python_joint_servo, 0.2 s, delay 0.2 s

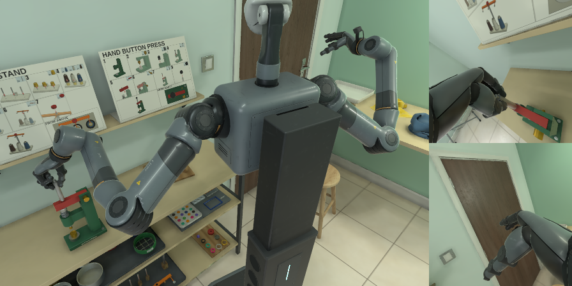R joints -36 38 82 121 -78 62 -143, 316 -503 636, 78 46 -42, 59 -75 29, 96, tips 17 -13 122, 29 106 123, 6 107 125, -18 107 121. L joints -31 52 29 116 27 -81 62, 348 642 297, -1 0 -100, -40 -92 0, 6, tips 16 -34 123, 24 -58 125, 6 -57 124, -14 -43 56. Torso joints 807. Base. Camera -571 483 946, 75 -38 -54, -46 -89 -1
right.servo_j([-0.634, 0.671, 1.437, 2.116, -1.366, 1.081, -2.500])
right.gripper.move(0.096)
right.move_thumb(0.017, -0.013, 0.122)
right.move_index(0.029, 0.106, 0.123)
right.move_middle(0.006, 0.107, 0.125)
right.move_ring(-0.018, 0.107, 0.121)
left.servo_j([-0.540, 0.900, 0.505, 2.028, 0.471, -1.415, 1.090])
left.gripper.move(0.006)
left.move_thumb(0.016, -0.034, 0.123)
left.move_index(0.024, -0.058, 0.125)
left.move_middle(0.006, -0.057, 0.124)
left.move_ring(-0.014, -0.043, 0.056)
torso.move(0.807)
base.move(0.000, 0.000, 0.000)

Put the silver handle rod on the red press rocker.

right.servo_j([-0.634, 0.673, 1.436, 2.118, -1.368, 1.079, -2.497])
left.servo_j([-0.719, 0.978, 0.708, 1.926, 1.172, -1.025, 0.039])
left.gripper.move(0.000)
left.move_thumb(0.018, -0.051, 0.117)
left.move_index(0.023, -0.049, 0.122)
left.move_middle(0.006, -0.048, 0.119)
left.move_ring(-0.013, -0.043, 0.056)
